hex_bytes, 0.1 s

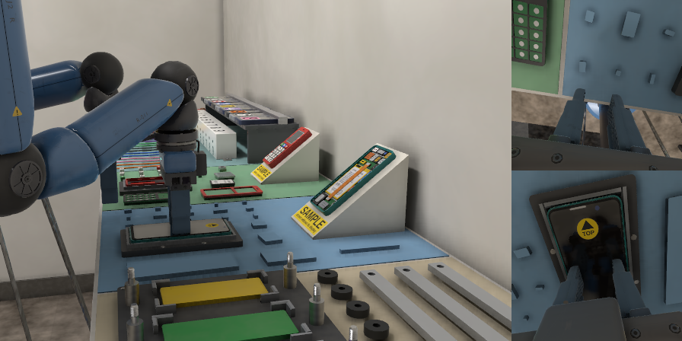R -127 287 889, 0 100 0, 25 0 -97, 38. L -274 275 1017, 0 100 0, 24 0 -97, 30. Base. Camera 314, 0 22 98, 100 0 0

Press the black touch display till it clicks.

8007FF836800800800976800800800800800800AE4800800800
